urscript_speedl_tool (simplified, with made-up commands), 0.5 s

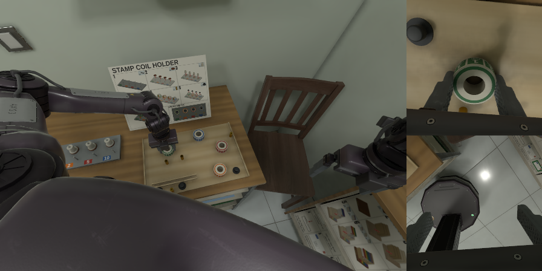R 344 432 133, 0 100 0, 93 0 -38, 110. L -163 697 359, 0 100 1, 98 0 22, 49. Base. Head 22 58. Camera 725, 0 85 53, 100 0 0

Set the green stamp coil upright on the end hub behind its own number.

right: speedl(in_tool([0.000, 0.000, 0.000, 0.00, 0.00, 0.00]), a=5)
right: rq_move(0)
left: speedl(in_tool([0.001, -0.002, -0.046, 0.00, 0.00, 0.00]), a=5)
left: rq_move(163)
set_base([0.000, 0.000, 0.000])
set_head([0.00, 0.00])
